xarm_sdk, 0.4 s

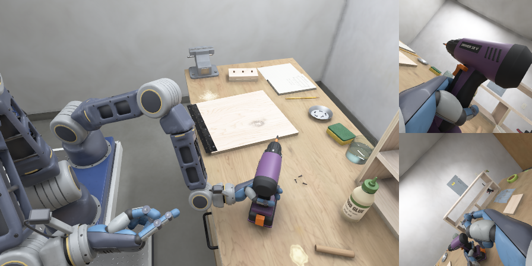R 494 -326 368, 65 75 11, 75 -64 -17, 0, tips 27 66 80, 24 89 104, 5 34 54, -9 32 49. L 799 -217 129, 67 -74 6, -73 -67 -15, 22, tips 14 -23 102, 17 -64 104, 4 -50 104, -10 -55 101. Camera 559 -586 759, 7 73 -68, 99 -14 -4
right.set_servo_cartesian([493.6, -326.4, 367.8, -57.2, -78.5, -73.5])
right.set_gripper_position(0)
right.move_thumb(27.2, 65.8, 79.6)
right.move_index(23.5, 88.9, 104.3)
right.move_middle(4.8, 33.6, 53.6)
right.move_ring(-8.6, 31.5, 49.4)
left.set_servo_cartesian([798.9, -216.5, 129.4, -68.9, -80.9, -158.9])
left.set_gripper_position(231)
left.move_thumb(13.9, -22.6, 102.4)
left.move_index(17.0, -64.3, 103.9)
left.move_middle(3.7, -50.1, 104.0)
left.move_ring(-10.1, -54.7, 101.2)

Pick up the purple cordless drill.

right.set_servo_cartesian([493.4, -326.2, 367.7, -56.9, -78.5, -73.7])
right.move_thumb(27.5, 65.1, 80.3)
right.move_index(23.9, 92.9, 101.5)
right.move_middle(4.8, 33.6, 53.5)
right.move_ring(-8.5, 31.2, 49.7)
left.set_servo_cartesian([783.7, -186.9, 170.9, 63.5, -84.2, 68.2])
left.set_gripper_position(79)
left.move_thumb(15.2, -46.0, 94.6)
left.move_index(17.0, -52.3, 102.9)
left.move_middle(4.2, -41.5, 101.3)
left.move_ring(-10.1, -50.7, 100.2)
